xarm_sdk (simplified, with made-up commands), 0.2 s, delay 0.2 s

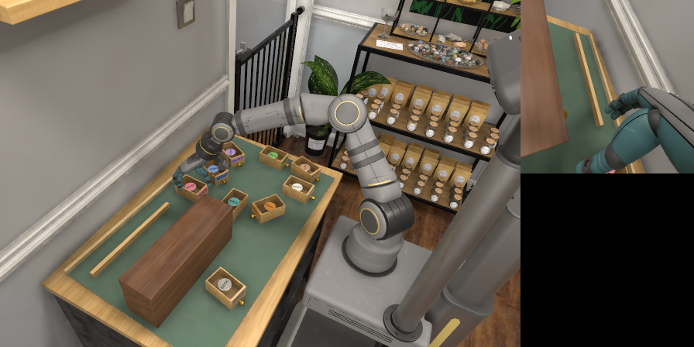R 579 62 158, -8 -8 -99, 84 53 -11, 70, tips 13 -3 105, 17 80 105, 4 80 105. Base. Camera 102 704 939, 29 -68 -68, -89 -45 7
arm.set_servo_cartesian([578.7, 61.8, 158.4, -173.8, 1.3, 122.3])
arm.set_gripper_position(741)
arm.move_thumb(12.9, -2.7, 104.6)
arm.move_index(17.3, 80.0, 105.4)
arm.move_middle(3.8, 80.4, 105.3)
base.move(0.0, 0.0, 0.0)

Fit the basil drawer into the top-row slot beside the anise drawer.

arm.set_servo_cartesian([558.9, 2.0, 146.3, -174.7, 3.4, 102.6])
arm.set_gripper_position(740)
arm.move_thumb(13.3, -3.0, 104.6)
arm.move_index(17.3, 80.1, 105.4)
arm.move_middle(3.8, 80.6, 105.3)
base.move(0.0, 0.1, 0.0)
